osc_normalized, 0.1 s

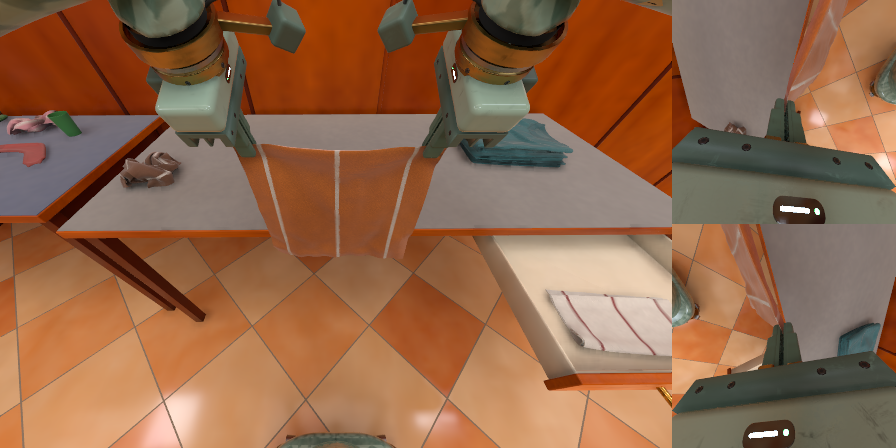R 499 -134 1063, 42 0 -91, 91 -1 42, 2. L 502 122 1064, 43 0 -90, -90 0 -43, 3. Base. Head 0 48. Camera 214 -2 1220, 67 0 -74, 0 -100 0

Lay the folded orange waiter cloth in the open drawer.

[0.000, 0.000, 0.000, 0.000, 0.000, 0.000, 1.00, 0.000, 0.000, 0.000, 0.000, 0.000, 0.000, 1.00, -0.054, -0.080, 0.000, 0.000, 0.000]
